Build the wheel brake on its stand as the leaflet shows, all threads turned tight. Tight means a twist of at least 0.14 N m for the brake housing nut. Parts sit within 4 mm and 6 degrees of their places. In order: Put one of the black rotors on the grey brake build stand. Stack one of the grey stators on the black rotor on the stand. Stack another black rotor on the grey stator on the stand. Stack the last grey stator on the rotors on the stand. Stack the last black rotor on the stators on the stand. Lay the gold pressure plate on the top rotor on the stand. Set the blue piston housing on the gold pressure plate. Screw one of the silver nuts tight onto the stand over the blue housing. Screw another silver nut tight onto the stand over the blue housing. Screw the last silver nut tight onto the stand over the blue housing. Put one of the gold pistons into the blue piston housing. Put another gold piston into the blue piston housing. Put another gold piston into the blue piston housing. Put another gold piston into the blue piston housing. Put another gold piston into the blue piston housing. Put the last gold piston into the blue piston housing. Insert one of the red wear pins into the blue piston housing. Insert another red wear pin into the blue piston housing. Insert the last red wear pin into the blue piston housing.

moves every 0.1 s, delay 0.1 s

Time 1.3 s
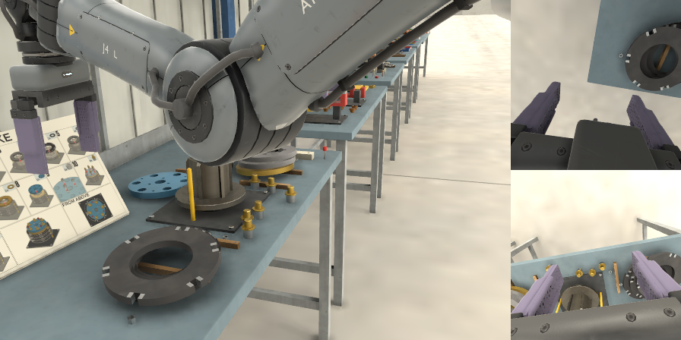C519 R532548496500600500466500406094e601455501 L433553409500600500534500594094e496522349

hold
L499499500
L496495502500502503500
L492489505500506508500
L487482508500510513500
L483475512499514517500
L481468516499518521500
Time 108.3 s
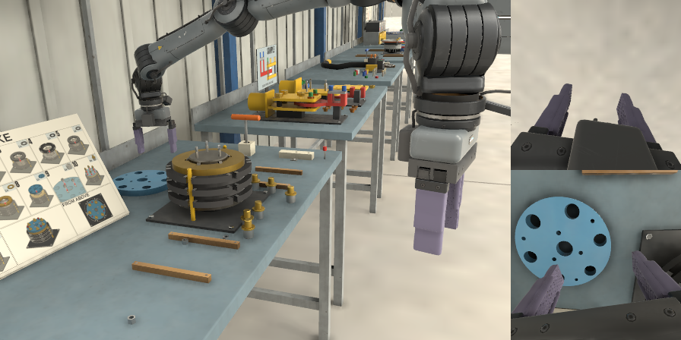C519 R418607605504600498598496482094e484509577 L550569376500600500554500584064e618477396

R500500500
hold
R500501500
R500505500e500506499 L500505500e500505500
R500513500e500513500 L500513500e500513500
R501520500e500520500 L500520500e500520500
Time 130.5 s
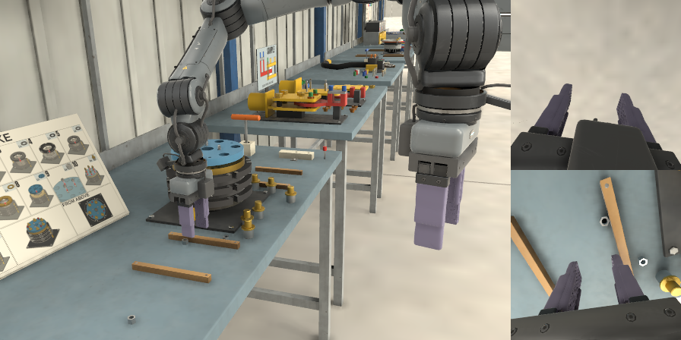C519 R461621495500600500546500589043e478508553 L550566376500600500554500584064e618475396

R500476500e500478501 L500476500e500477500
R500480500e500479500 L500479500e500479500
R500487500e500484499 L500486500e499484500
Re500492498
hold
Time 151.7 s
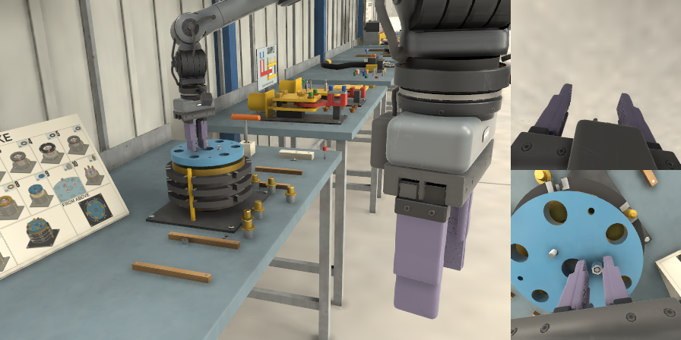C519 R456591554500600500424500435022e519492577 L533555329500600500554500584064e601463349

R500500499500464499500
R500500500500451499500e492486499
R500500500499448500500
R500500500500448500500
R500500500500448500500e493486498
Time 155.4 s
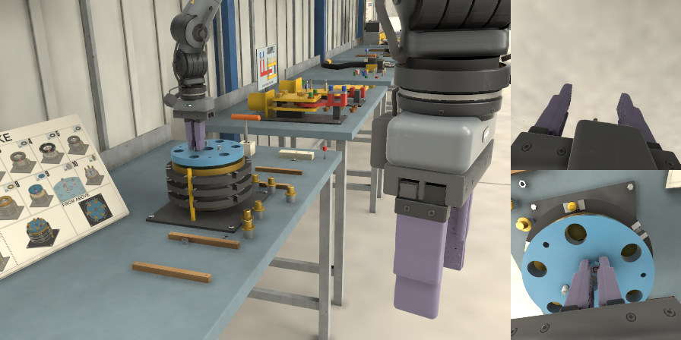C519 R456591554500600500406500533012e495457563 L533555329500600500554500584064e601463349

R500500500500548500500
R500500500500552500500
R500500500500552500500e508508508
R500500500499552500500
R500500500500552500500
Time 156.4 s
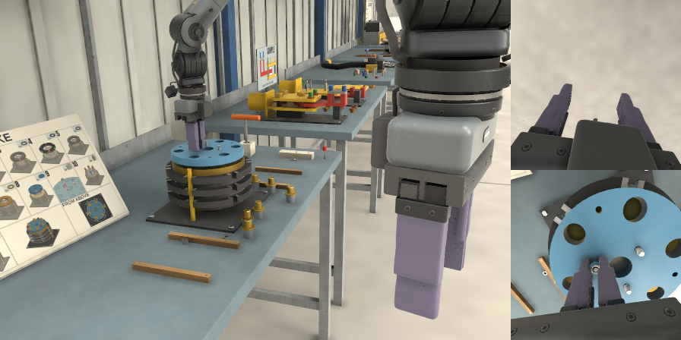C519 R456591554500600500567500574012e504467571 L533555329500600500554500584064e601463349

R501500501500552500500e510512507
R501500501500553500500
R501500501500553500500
R501500501500552500500e508512505
R501500501500552500500e510514506
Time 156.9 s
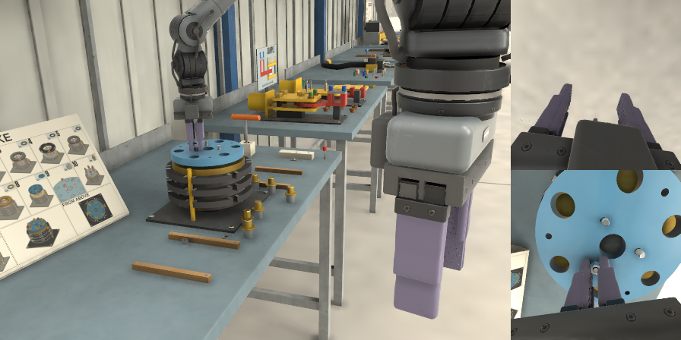C519 R456591554500600500598500483012e509473574 L533555329500600500554500584064e601463349

R501500501500552500500
R501500501500552500500e508515505
R501500501500552499500
R501500501500552499500e508516503
R501500501500552500500
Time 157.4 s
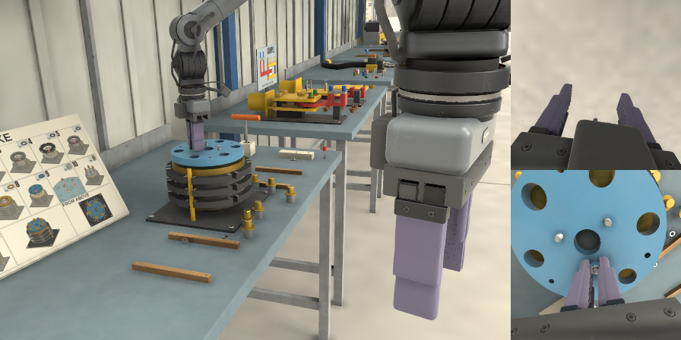C519 R455591554500600500547500412012e512480576 L533555329500600500554500584064e601463349

R502500500500552500500
R502500500500552500500e507517501
R502500500500552500500
R502500500500552500500
R502500500499538499500e506514500
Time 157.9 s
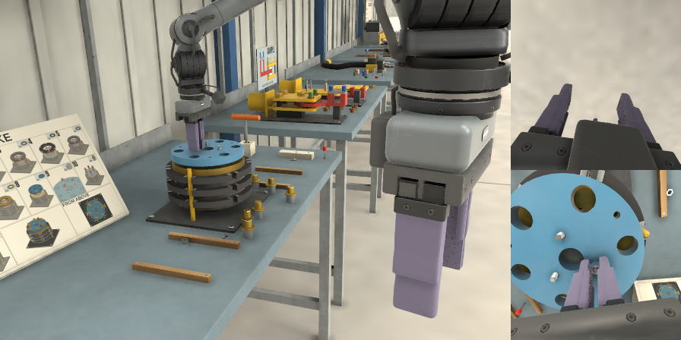C519 R455592554500600500451500413012e517488577 L533555329500600500554500584064e601463349

R502500500499517499500
hold
hold
R501500500500500500500
hold
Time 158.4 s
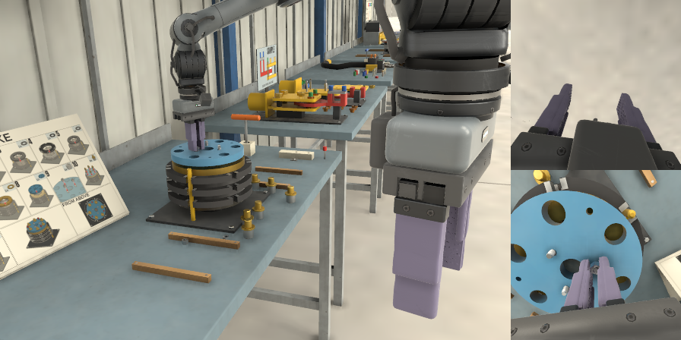C519 R455592554500600500423500436012e518492577 L533555329500600500554500584064e601463349

hold
hold
R501500500500499500510
hold
hold
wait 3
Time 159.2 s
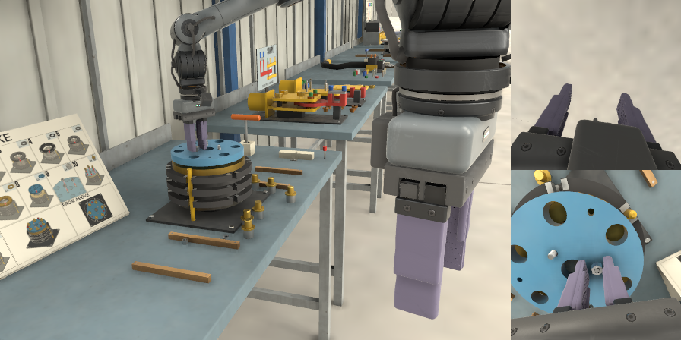C519 R456592554500600500423500436022e518492577 L533555329500600500554500584064e601463349

R499500500500497500500
R500500500500479500500
R500500500500459500500e495488500
R500500500500450500500
R500500499500448500500
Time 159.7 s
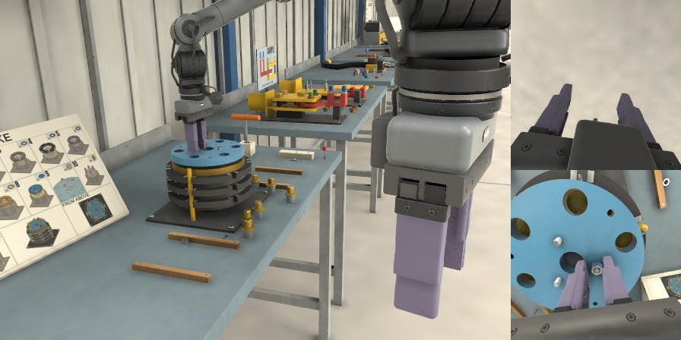C519 R456592554500600500457500410022e517489577 L533555329500600500554500584064e601463349

R500500500500447500500e494486499
R500499500500447500500
R500500500500448500500
R499500500500448500500e491487497
R499500500500448500500
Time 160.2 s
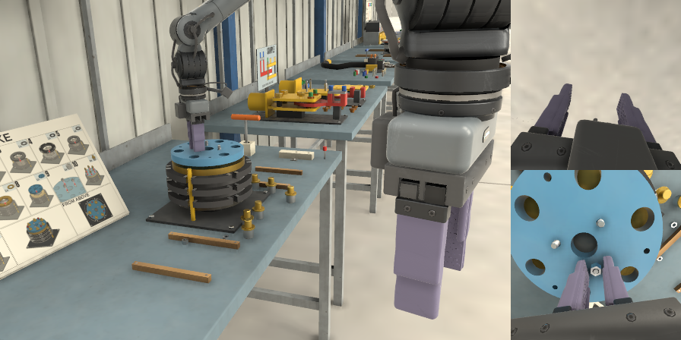C519 R456592554500600500553500415022e512480576 L533555329500600500554500584064e601463349

R500499500500448500500
R500499500500448500500e492485496
R500500500500448500500
R500501500500448500500e492489495
R500500500500448500500
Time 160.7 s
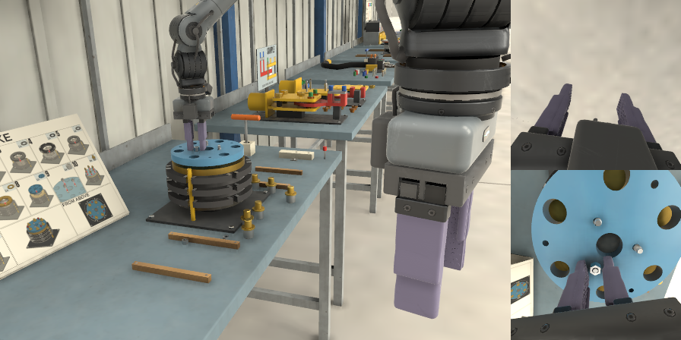C519 R456592554500600500600500500022e507472574 L533555329500600500554500584064e601462349

R500499501500448500500e493490495
R500500500500448500500
R500500499500448500500
R500500500500448500500e494490495
R500500500500448500500
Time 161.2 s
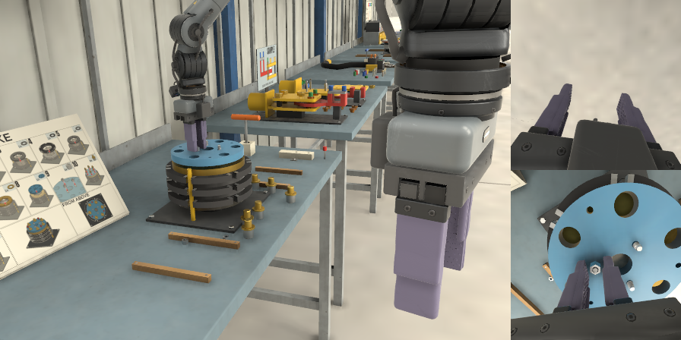C519 R456592554500600500554500584022e503466571 L533555329500600500554500584064e601463349

R500500500500448500500
R500500500500448500500e494490494
R500500500500448500500
R500500500500448500500
R500500500500448500500e494493494
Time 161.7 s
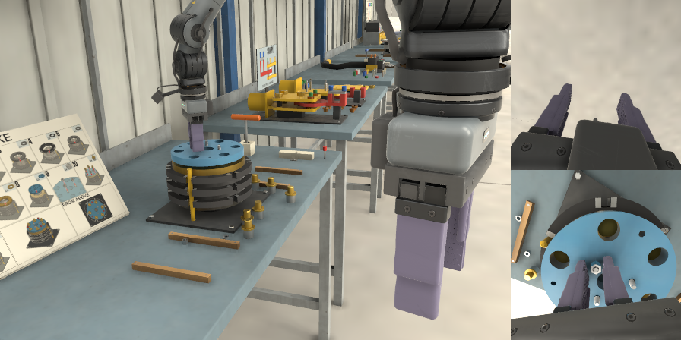C519 R456592554500600500457500590022e498461567 L533555329500600500554500584064e601463349

R500500500500448500500
R500500500500450500500
R500500500500468500500
R500500500500488500500
hold
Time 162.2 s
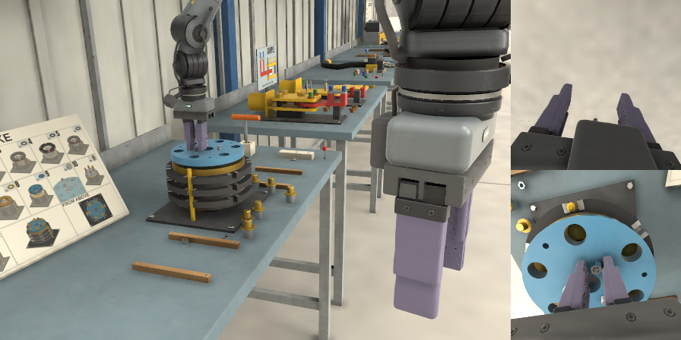C519 R456592554500600500406500533022e494457563 L533555329500600500554500584064e601463349

R500499500500500500486
hold
hold
hold
hold
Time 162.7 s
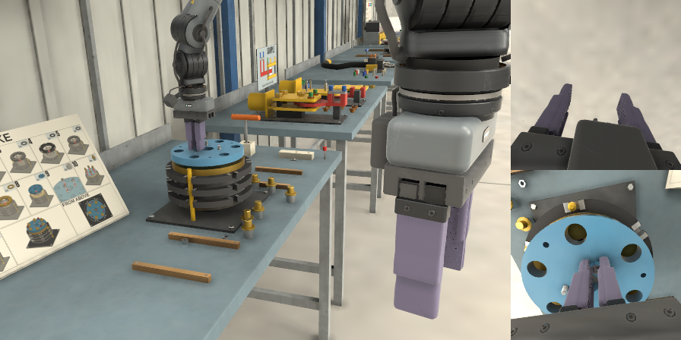C519 R456591554500600500406499533012e495457563 L533555329500600500554500584064e601463349

hold
R501500500500503499496e503502503
R501500500500521499500e504506505
R500501500499541500500
R500501500499550500500
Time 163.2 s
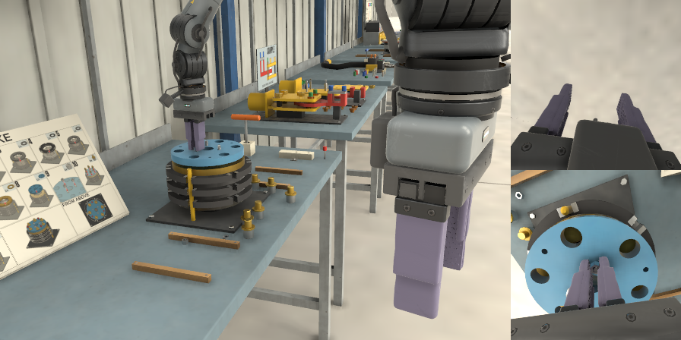C519 R456591554500600500421500561012e496459565 L533555329500600500554500584064e601463349

R500501500500552500500e507508507
R500501500500552500500
R500501500500552500500
R500501500500552500500e507510507
R500501500500552500500
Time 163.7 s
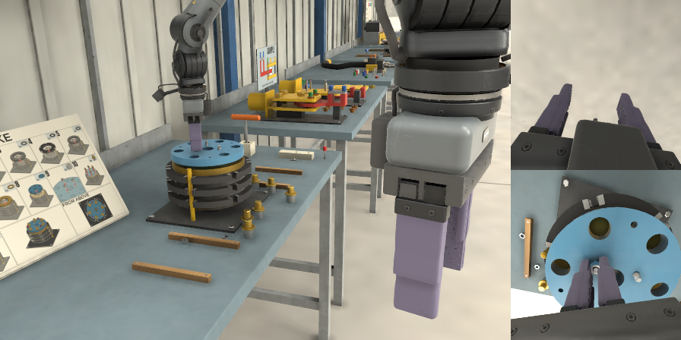C519 R456592554500600500509500600012e500463569 L533555329500600500554500584064e601463349

R500501500500552500500e509512508
R501501501500552500500
R501501501500552500500
R501501501500552500500e508511506
R501501501500552500500
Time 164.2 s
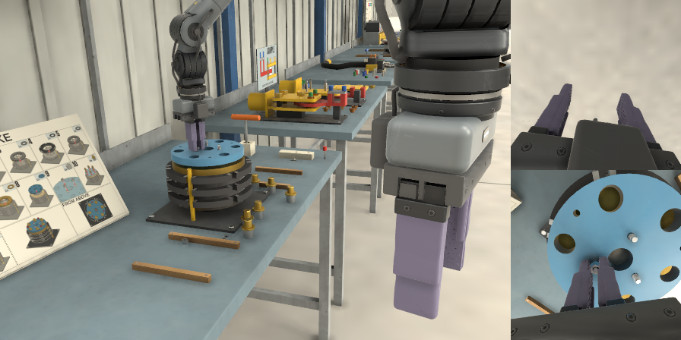C519 R456592554500600500584500554012e504467572 L533555329500600500554500584064e601463349

R501501501500552500500e509513506
R501501501500552500500
R501501501500552500500
R501501501500552500500e508514504
R501501501500553500500
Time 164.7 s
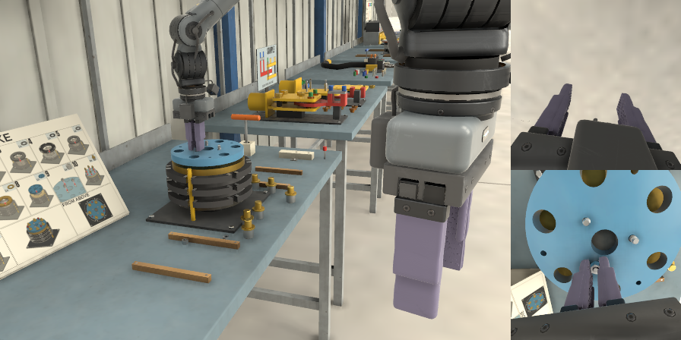C519 R456592554500600500591500458012e509474574 L533555329500600500554500584064e601463349

R501501501500553500500e509515504
R501501501500552500500
R501501500500552500500e509517503
R501501500500552500500
R501501500499552500500
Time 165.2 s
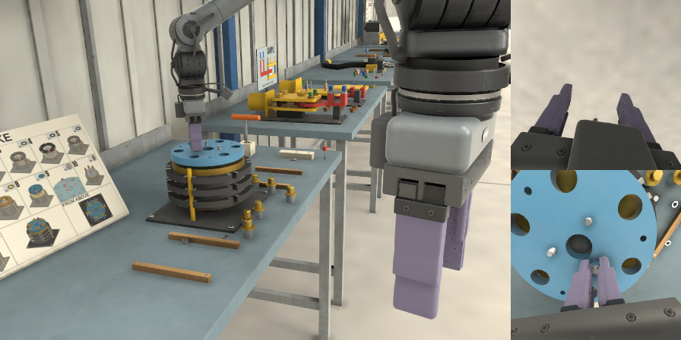C519 R455592554500600501513501401012e514483576 L533555329500600500554500584064e601463349

R502501500499552500500e507517501
R502501500500552500500
R502501500500550500500
R501501500499532499500e505510500
R501501500499511499500
